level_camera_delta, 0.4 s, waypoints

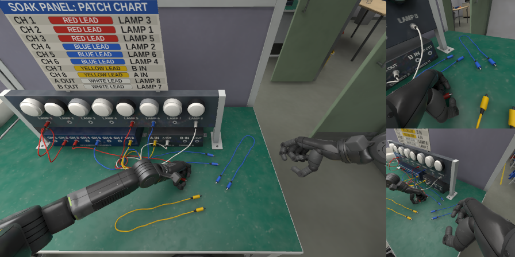R 274 458 276, -47 86 -20, -30 6 95, 13, tips 17 27 106, 17 67 108, 6 43 74, -10 40 66, -21 39 60. L -27 686 342, 37 91 -16, -40 0 -91, 13, tips 18 -27 107, 17 -67 108, 7 -44 74, -10 -40 66, -21 -39 59. Base. Head 0 47. Camera 1486, 0 73 68, 100 0 0

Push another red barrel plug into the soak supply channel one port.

R500500500500500500501t500500500i500500500m500500500r500500500l500500500 L486502506500500500501t499501499i500500500m500500499r500500500l500500500 B500500500
